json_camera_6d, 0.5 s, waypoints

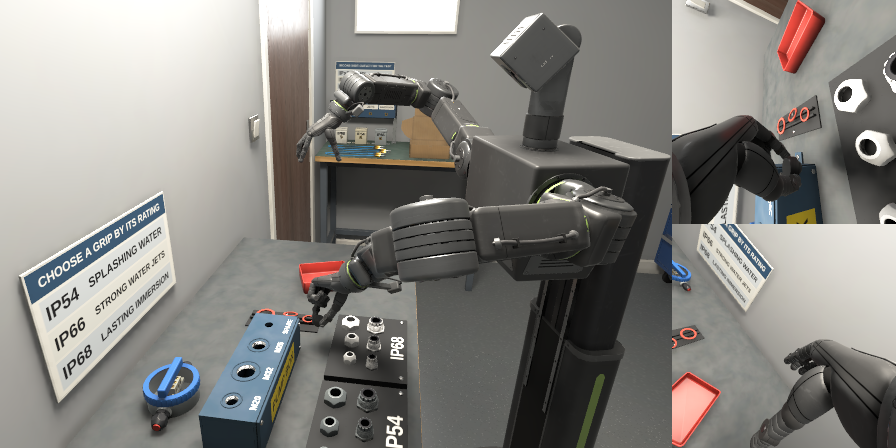R -43 -174 1156, -1 93 38, -99 3 -10, 81, tips 13 -10 103, 18 89 104, 3 90 105, -11 90 102, -24 88 86. L -34 194 908, -43 90 9, 52 33 -79, 10, tips 13 -23 104, 14 -55 105, 5 -37 56, -8 -33 50, -18 -33 46. Base. Camera 590, 1 -93 -38
{"right": {"position": [-0.043, -0.174, 1.156], "rotation": [0.102, 0.374, -0.922, -0.995, 0.032, -0.097], "gripper": 0.081, "thumb": [0.013, -0.010, 0.103], "index": [0.018, 0.089, 0.104], "middle": [0.003, 0.090, 0.105], "ring": [-0.011, 0.090, 0.102], "little": [-0.024, 0.088, 0.086]}, "left": {"position": [-0.034, 0.194, 0.908], "rotation": [0.739, 0.298, 0.604, 0.516, 0.326, -0.793], "gripper": 0.010, "thumb": [0.013, -0.023, 0.104], "index": [0.014, -0.055, 0.105], "middle": [0.005, -0.037, 0.056], "ring": [-0.008, -0.033, 0.050], "little": [-0.018, -0.033, 0.046]}, "base": [0.000, 0.000, 0.000]}

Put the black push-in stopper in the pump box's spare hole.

{"right": {"position": [-0.043, -0.173, 1.156], "rotation": [0.102, 0.375, -0.921, -0.995, 0.032, -0.097], "gripper": 0.081, "thumb": [0.013, -0.010, 0.103], "index": [0.018, 0.089, 0.104], "middle": [0.003, 0.090, 0.105], "ring": [-0.011, 0.090, 0.102], "little": [-0.024, 0.088, 0.086]}, "left": {"position": [-0.120, 0.168, 0.876], "rotation": [0.594, 0.232, 0.770, 0.722, 0.267, -0.638], "gripper": 0.000, "thumb": [0.013, -0.034, 0.101], "index": [0.015, -0.045, 0.102], "middle": [0.005, -0.037, 0.053], "ring": [-0.008, -0.034, 0.048], "little": [-0.018, -0.034, 0.043]}, "base": [0.000, 0.000, 0.000]}
